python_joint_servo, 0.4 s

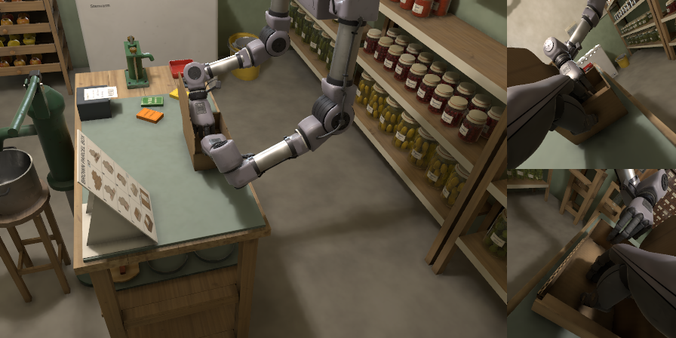R joints -3 -3 78 -146 79 82, 334 -49 829, -3 -2 -100, -1 100 -2, 28, tips 16 24 124, 22 66 125, 5 68 124, -11 41 64, -27 38 58. L joints -2 9 69 -112 82 68, 334 102 857, -1 -34 -94, 2 94 -35, 3, tips 15 -43 122, 22 -61 124, 5 -61 124, -12 -43 55, -28 -40 51. Torso joints 620. Base. Camera 589 1114 1726, -26 -71 -66, -95 30 6
right.servo_j([-0.047, -0.051, 1.357, -2.554, 1.380, 1.433])
right.gripper.move(0.028)
right.move_thumb(0.016, 0.024, 0.124)
right.move_index(0.022, 0.066, 0.125)
right.move_middle(0.005, 0.068, 0.124)
right.move_ring(-0.011, 0.041, 0.064)
right.move_little(-0.027, 0.038, 0.058)
left.servo_j([-0.037, 0.157, 1.207, -1.963, 1.429, 1.193])
left.gripper.move(0.003)
left.move_thumb(0.015, -0.043, 0.122)
left.move_index(0.022, -0.061, 0.124)
left.move_middle(0.005, -0.061, 0.124)
left.move_ring(-0.012, -0.043, 0.055)
left.move_little(-0.028, -0.040, 0.051)
torso.move(0.620)
base.move(0.000, 0.000, 0.000)

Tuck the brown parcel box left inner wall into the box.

right.servo_j([-0.051, -0.049, 1.332, -2.555, 1.360, 1.419])
right.gripper.move(0.031)
right.move_thumb(0.015, 0.024, 0.125)
right.move_index(0.022, 0.070, 0.126)
right.move_middle(0.005, 0.070, 0.125)
right.move_ring(-0.011, 0.041, 0.063)
left.servo_j([-0.069, 0.127, 1.368, -2.186, 1.419, 1.345])
left.gripper.move(0.000)
left.move_thumb(0.022, -0.075, 0.104)
left.move_index(0.020, -0.042, 0.116)
left.move_middle(0.005, -0.046, 0.116)
torso.move(0.619)
